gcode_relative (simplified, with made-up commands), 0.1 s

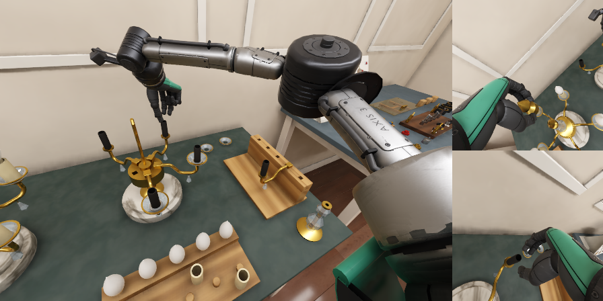R 669 -128 235, 0 1 -100, 80 -60 -1, 31, tips 15 24 124, 24 70 125, 6 70 125, -10 41 58, -21 40 56. L 541 327 462, 0 0 -100, -98 21 0, 19, tips 15 -30 124, 24 -65 125, 5 -62 125, -10 -43 56, -22 -42 51. Base. Head -29 32. Camera 148 -42 518, 66 -41 -64, -47 -88 8

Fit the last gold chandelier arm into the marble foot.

T1 G91 G1 X-14.7 Y-12.4 Z3.7 A-0.2 B-0.3 C6.7 S39.8
T1 M100 (index) -0.5 -1.1 0.2
T2 G91 G1 X0.0 Y0.0 Z0.0 A0.0 B0.0 C0.0 S4.0
